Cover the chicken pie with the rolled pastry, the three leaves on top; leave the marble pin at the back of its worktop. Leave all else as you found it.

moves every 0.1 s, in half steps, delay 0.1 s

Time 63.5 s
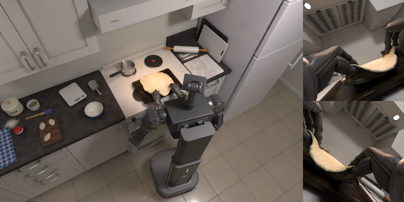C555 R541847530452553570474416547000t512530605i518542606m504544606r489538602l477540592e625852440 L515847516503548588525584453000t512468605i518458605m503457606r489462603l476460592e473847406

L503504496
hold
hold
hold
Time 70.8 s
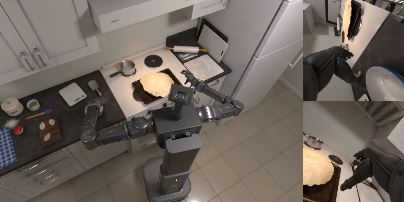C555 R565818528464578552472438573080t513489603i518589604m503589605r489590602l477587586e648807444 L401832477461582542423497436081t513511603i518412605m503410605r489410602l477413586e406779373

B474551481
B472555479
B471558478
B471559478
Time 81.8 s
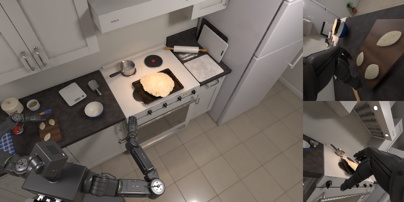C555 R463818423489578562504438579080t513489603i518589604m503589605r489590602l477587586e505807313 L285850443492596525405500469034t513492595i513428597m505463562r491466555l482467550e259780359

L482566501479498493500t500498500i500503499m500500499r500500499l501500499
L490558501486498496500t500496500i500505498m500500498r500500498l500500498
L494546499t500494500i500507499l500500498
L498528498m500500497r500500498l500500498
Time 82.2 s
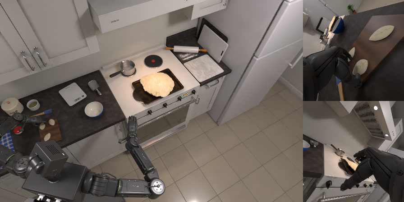C555 R463818423489578562504438579080t513489603i518589604m503589605r489590602l477587586e505807313 L283860444495599515405500468026t513488594i513434596m505463560r492466553l482467548e262783366

Lt500506499i500494499m500500503r500500502l500500501
Lr500500502
hold
Lm500500501r500500501l500500501
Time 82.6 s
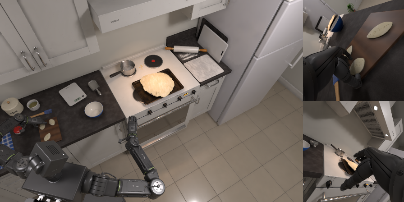C555 R463818423489578562504438579080t513489603i518589604m503589605r489590602l477587586e505807313 L282862443495599515405500468034t513493593i513429595m505463562r492466555l482467549e262783367

Lr500500501l500500501
hold
hold
L502498498
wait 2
L503506496500504500500t500494497i500504497
L503514494500506500500
L501516494500508500500i500504498
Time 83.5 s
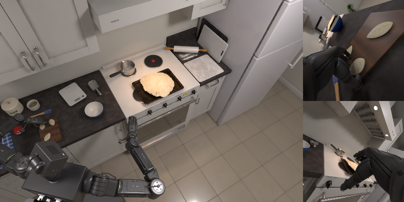C555 R463818423489578562504438579080t513489603i518589604m503589605r489590602l477587586e505807313 L283862443495599515405500468034t513492593i513429594m505463562r492466555l482467550e262784367

L501512496t500496499i500503499
L500506498500504500500t501495500i501505500
L500504498i501505500
Lt500501500i501505500
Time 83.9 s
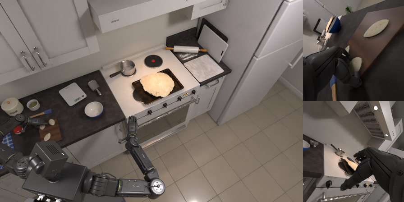C555 R463818423489578562504438579080t513489603i518589604m503589605r489590602l477587586e505807313 L283865443496599515404500472025t513486590i513434591m505463562r492466555l482467550e263784369

Lt499500500i500502499
Lt500497500i500504499m500500497r500500498l500500498
L498500498t500496499i500503499l501500498
L500494498t501495499i501504499r500500497
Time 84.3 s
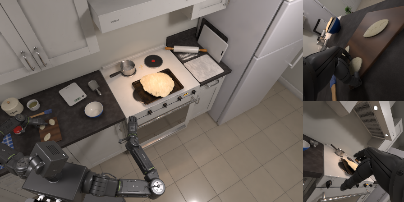C555 R463819423489578562504438579080t513489603i518589604m503589605r489590602l477587586e505807313 L283865443496599515404500472023t513486591i513436591m505463561r492466555l482467549e263785369

L500486498m500500497l501500498
L500476498r500500498
L501468496502500500500m500500497r500500498l500500498
L503456494506500501500
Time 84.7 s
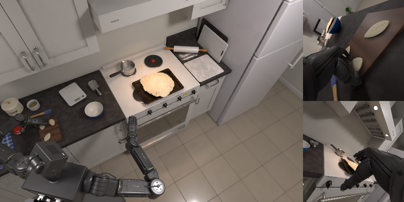C555 R463818423489578562504438579080t513489603i518589604m503589605r489590602l477587586e505807313 L283863443495599515404500472022t514484590i514437591m505463558r492466552l483467547e262784367

L505442491512500504500i500504500m500500497r500500498l500500498
L506426487521500509500
L506412483530500514500
L509406481538500517500t500496500i500505499r500499499l500499499
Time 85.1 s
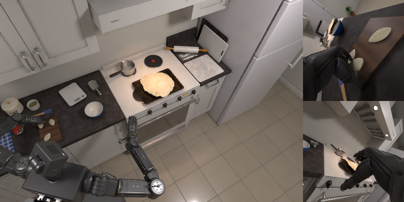C555 R463818423489578562504438579080t513489603i518589604m503589605r489590602l477587586e505807313 L283853442492597523404499472021t514484590i514437592m505463555r492467550l482467545e258780358

L509404481542500518500
Re500500502 L508414483542500518500e485496421
L508428485540500518500t501495499r499499499
L505452491527500512500
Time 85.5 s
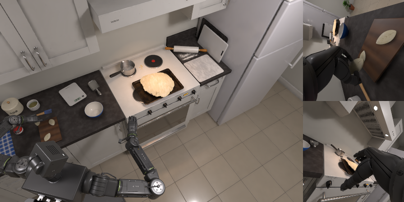C555 R463818423489578562504438579080t513489603i518589604m503589605r489590602l477587586e505807313 L284837440482587545404495471020t514484591i514438592m505463554r492466549l482466544e255779344

L503476494
hold
L500498498502502500500
hold
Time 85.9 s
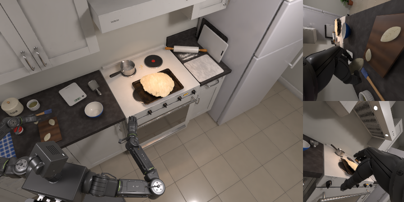C555 R463819423489578562504438579080t513489603i518589604m503589605r489590602l477587586e505807313 L284832440478582553405494471020t514483591i514438592m505463554r491465548l482466544e255779341

hold
hold
B501500499
B506498495
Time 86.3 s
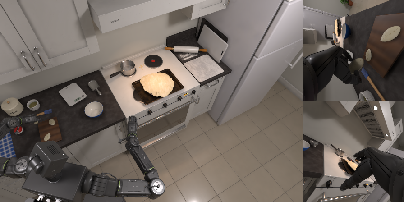C555 R463818423489578562504438579080t513489603i518589604m503589605r489590602l477587586e506807313 L285832440479582553404494472020t514483591i514438592m505463554r491465548l482466544e255779341

B513496488
B519495482
B525493477
Lt499495499i501505499 B531491472
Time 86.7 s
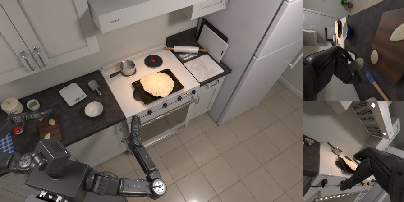C555 R473818426492578562508438578080t513489603i518589604m503589605r489590602l477587586e510807314 L295832451482582554403494476019t514483591i514438592m505463554r491465548l482466544e261779355

B536489466
B541487461
B546485457
B550484454
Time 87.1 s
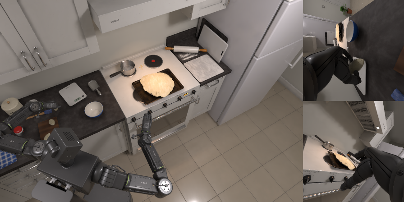C555 R492818430498578563515438577080t513489603i518589604m503589605r489590602l477587586e516807314 L318832472487582556401494486019t513483591i514439592m505463554r491465548l482466544e272779376

B554483450
B557482447
B559481445
B560480443
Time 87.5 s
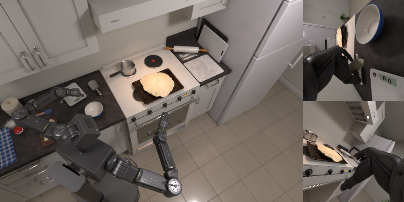C555 R524818432508578562527438574080t513489603i518589604m503589605r489590602l477587586e529807314 L358833502496582557400494502019t513482591i514439592m505463554r491465548l482466544e297779412

B561480442
B561480442
B561480442
B561480443
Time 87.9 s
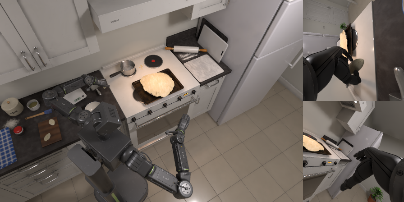C555 R560818429519578560540438568080t513489603i518589604m503589605r489590602l477587586e543807311 L409832526506582557402494520019t513482591i514439592m505463554r491465548l482466544e332779449

B559481445
B557481447
B554482449
B551484453
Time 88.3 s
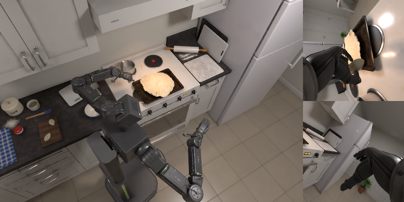C555 R596819418530578555552438559080t513489603i518589604m503589605r489590602l477587586e560806305 L467833542517582555408494537019t513482591i514439592m505463554r491465548l482466544e382779484

B546486457
B542487461
B537489465
B531491470
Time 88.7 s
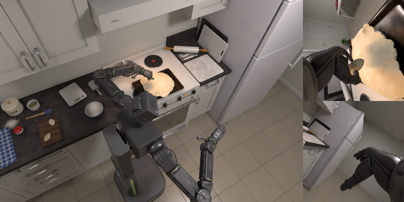C555 R618819407536578551559438552080t513489603i518589604m503589605r489590602l477587586e569806300 L505832547523582552413494549019t513482591i514439592m505463554r491465548l482466544e414779499

B525492476
B520494482
B514496488
B507498493
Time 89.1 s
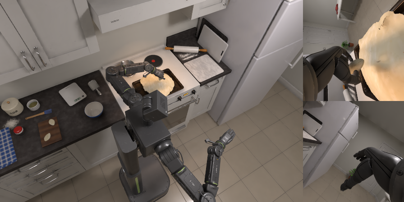C555 R629819401539578549562438549080t513489603i518589604m503589605r489590602l477587586e572806297 L524832547526582551416493554019t513482591i514439592m505463554r491465548l482466544e430779505

hold
hold
hold
hold
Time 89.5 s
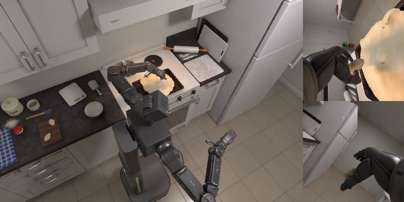C555 R628818400540578549562438548080t513489603i518589604m503589605r489590602l477587586e573806297 L524832547527582551416494554019t513482591i514439592m505463554r491465548l482466544e431779505

Lt501496498
hold
hold
hold
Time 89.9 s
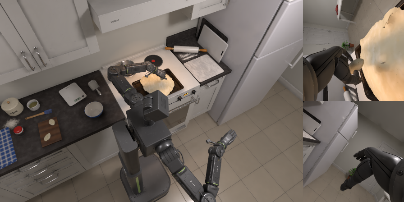C555 R629819401539578549562438548080t513489603i518589604m503589605r489590602l477587586e573807297 L525832547526582551416494554019t514482590i514439592m505463554r491465548l482466544e431779505

L498504500494500503500
L501510504487500506500
L505518509478500511500
L505526511470500514500
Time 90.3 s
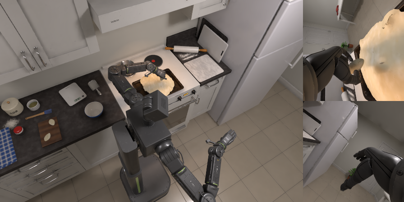C555 R629818401539578549562438548080t513489603i518589604m503589605r489590602l477587586e573807297 L525834547524586545416495554019t514482590i514439592m505463554r491465548l482466544e434779507

L504530513464500515500
L504532515461500517500
L504532513463500517500
L505534511468500516500
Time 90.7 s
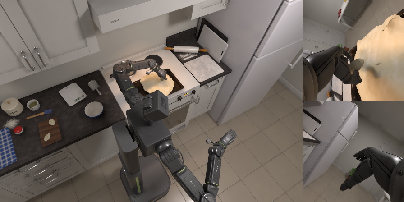C555 R629818401539578549562438548080t513489603i518589604m503589605r489590602l477587586e573807297 L526840549515596525417499555019t514482590i514439592m505463554r491465548l482466544e443779512

L503538506478500511500
L501540504487498506500
L500536500
L498528500
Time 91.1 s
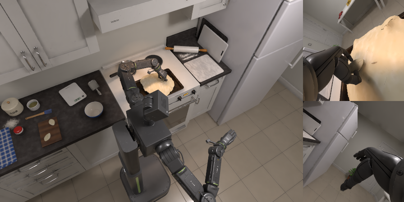C555 R629819401539578549562438548080t513489603i518589604m503589605r489590602l477587586e573807297 L526847550510598515417500555019t514482590i514439592m505463554r491465548l482466544e449780515

L498516498
hold
hold
hold
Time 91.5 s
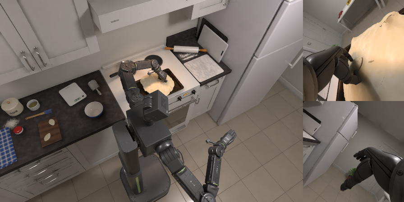C555 R629818401539578549562438548080t513489603i518589604m503589605r489590602l477587586e573807297 L526849550510598515416500555018t514482590i514439592m505463554r491465548l482466544e450781515

Lt500497500
Lt500499500i500501500
Lt500501500i500499500
Lt500502500i500498500
Lt500503500i500497500
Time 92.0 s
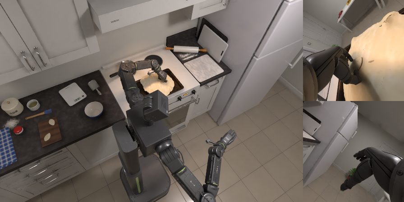C555 R629818401539578549562438548080t513489603i518589604m503589605r489590602l477587586e573807297 L526849550510598515416500555019t514482590i514439592m505463554r491465548l482466544e450781515

Lt499505500i499494500m500500503r500500502l500500501
Lt499509503i499491502m500500505r500501504l501502502
Lt499508503i499492502m500500505r500501503l500501504
Lm500500505
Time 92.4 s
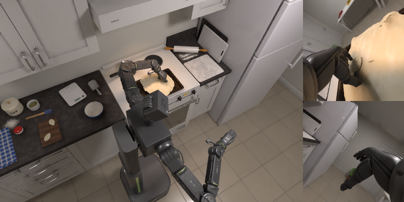C555 R629818401539578549562438548080t513489603i518589604m503589605r489590602l477587586e573807297 L526849550510598515416500555027t513488591i513433593m505463557r491465550l482466545e450781515

Lr500500502l500500503
hold
L500494498m500500501
L500488498r500500502l500500501
